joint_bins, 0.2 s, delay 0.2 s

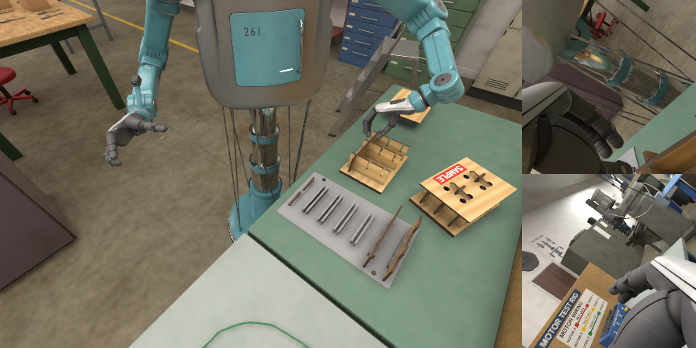R joints -34 24 13 122 22 6 102, 381 -329 1227, 76 63 16, 65 -76 -4, 96, tips 15 -12 123, 21 106 124, 4 106 125. L joints -11 64 -11 102 106 -81 -125, 240 329 1046, 16 -26 -95, 59 80 -12, 16, tips 15 -31 125, 21 -62 126, 5 -62 125. Torso joints 553. Base. Camera 837 -117 1587, -66 8 -74, 14 99 -2

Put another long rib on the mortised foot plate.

128 128 128 128 128 128 128 255 128 128 128 128 128 128 128 128 128 149 116 120 111 126 133 175 43 128 128 128 128 128 128 128 128 128 128 128 128 128
